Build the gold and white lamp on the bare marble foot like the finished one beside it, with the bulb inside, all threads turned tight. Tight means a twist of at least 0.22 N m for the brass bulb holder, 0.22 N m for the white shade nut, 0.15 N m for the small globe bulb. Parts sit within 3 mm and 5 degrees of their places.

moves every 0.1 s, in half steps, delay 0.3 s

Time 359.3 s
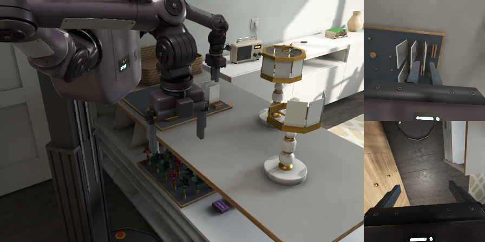C529 R501610426500600500588500548110e432529399 L543678680500600500556500417020e490574640

hold
hold
L499514498
L499534498
L501548497
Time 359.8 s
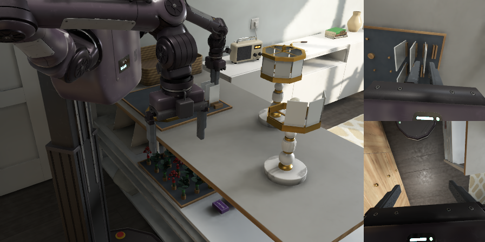C529 R501610425500600500588500548110e432529399 L543680680500600500557500418020e491574639

L499554498
L496544497e520524487
L496526497501498497500
L496510500
L499500498502500499480
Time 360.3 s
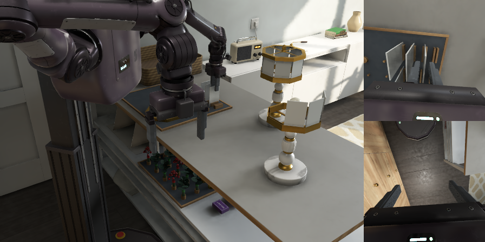C529 R501610425500600500588500548110e432529399 L543690680499600500556500417020e497577636

hold
hold
hold
hold
hold
